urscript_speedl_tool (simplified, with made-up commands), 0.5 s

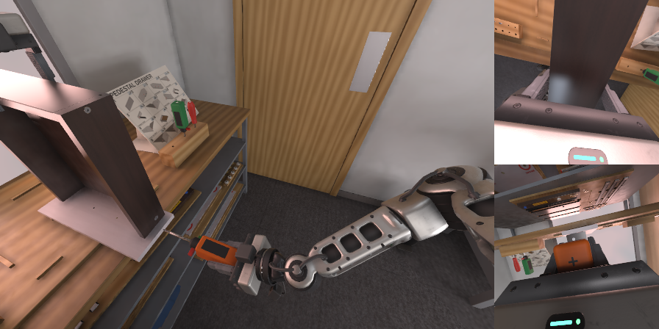R -71 481 205, -86 39 33, -36 0 -93, 42. L -425 140 362, -4 100 1, 35 0 93, 87. Base. Camera 539, 0 66 75, 100 0 0

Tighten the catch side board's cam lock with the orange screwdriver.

right: speedl(in_tool([-0.026, -0.034, 0.059, 0.00, 0.00, 0.00]), a=5)
right: rq_move(181)
left: speedl(in_tool([0.000, 0.000, 0.000, 0.00, 0.00, 0.00]), a=5)
left: rq_move(102)
set_base([0.000, 0.000, 0.000])
